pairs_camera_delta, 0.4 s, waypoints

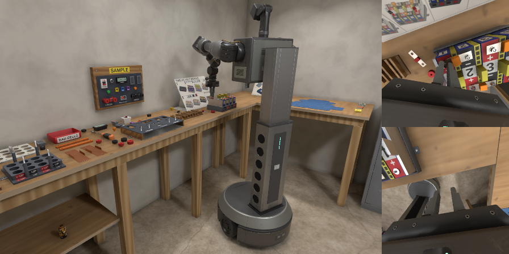R 517 -369 2112, 0 95 30, 64 -23 73, 27. L 185 -281 2014, 0 95 30, 95 -10 30, 9. Base. Camera 1321, 0 -95 -30

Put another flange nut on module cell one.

R: position x=+0 y=+0 z=-1 rotation rx=+0.0 ry=-0.4 rz=-0.1 | L: position x=+1 y=+0 z=+0 rotation rx=-0.1 ry=+53.9 rz=+16.9 grip=-9 | base forward=+0 left=+0 turn_left=+0.0
